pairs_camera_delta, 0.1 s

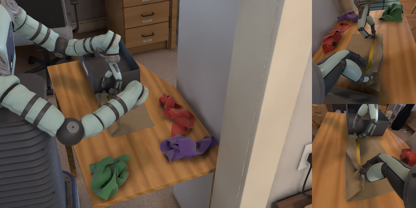R -154 51 1577, -53 75 41, 21 -35 91, 0, tips 15 39 102, 18 47 105, 7 44 104. L -207 -65 1678, -52 78 36, -78 -60 16, 28, tips 12 -19 105, 18 -60 105, 3 -60 105. Base. Camera 1877, 0 -78 -63

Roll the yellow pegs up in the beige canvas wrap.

R: thumb thumb_x=+3 thumb_y=+27 thumb_z=-17 index index_x=-1 index_y=-22 index_z=-12 middle middle_x=-2 middle_y=-10 middle_z=-6 | L: position x=+0 y=-11 z=-8 rotation rx=-0.1 ry=+0.0 rz=+0.1 grip=-1 thumb thumb_x=+1 thumb_y=+0 thumb_z=+0 index index_x=+0 index_y=+1 index_z=+0 middle middle_x=+0 middle_y=+1 middle_z=+0
